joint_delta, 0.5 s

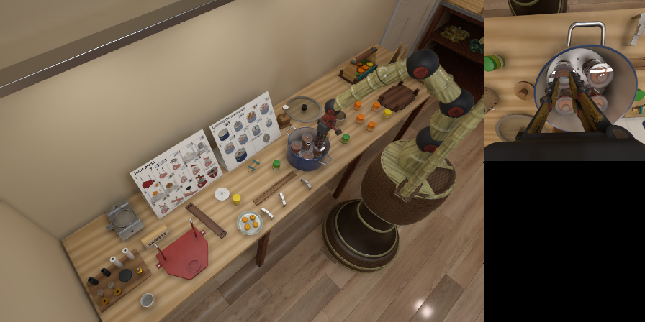R joints -23 5 41 102 0 32 27, 463 185 123, 1 1 -100, 7 100 1, 23. Torso joints 247. Base. Camera 12 1230 1435, 41 -40 -82, -69 -72 0

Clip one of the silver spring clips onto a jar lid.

R499511509497499483502477 B500500500
